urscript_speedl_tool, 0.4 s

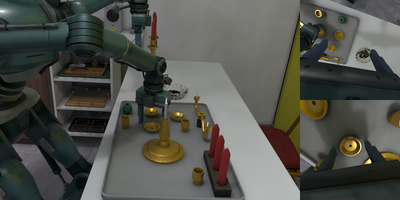R 24 483 877, 0 100 0, 92 0 -40, 74. L -35 257 1050, 0 100 0, -2 0 100, 110. Base. Camera 519, 1 41 91, 100 -4 0

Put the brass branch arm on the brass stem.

speedl(in_tool([-0.001, 0.001, 0.035, 0.00, 0.00, 0.00]), a=5) # right
rq_move(83) # right
speedl(in_tool([0.000, 0.000, 0.000, 0.00, 0.00, 0.00]), a=5) # left
rq_move(0) # left
set_base([0.000, 0.000, 0.000])
